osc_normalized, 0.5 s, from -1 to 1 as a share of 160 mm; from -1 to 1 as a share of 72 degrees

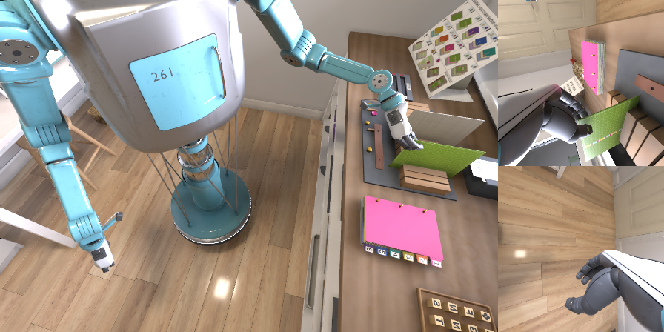R 145 -444 619, -51 -21 -84, 86 -24 -46, 40, tips 15 19 125, 21 74 125, 4 75 126. L 512 548 897, 62 54 -56, -66 75 0, 12, tips 15 -33 124, 21 -60 125, 4 -60 125. Base. Camera 588 -140 1464, -45 31 -84, 57 82 0

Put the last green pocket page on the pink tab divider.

[0.000, 0.000, 0.000, 0.000, 0.000, 0.000, 0.16, 0.000, 0.000, 0.000, 0.000, 0.000, 0.000, 0.000, 0.000, 0.000, -0.001, -0.001, -0.022, 0.000, 0.000, 0.000, 0.92, 0.000, -0.026, 0.000, 0.000, 0.018, 0.000, 0.000, 0.031, 0.000, 0.000, 0.000, 0.000]
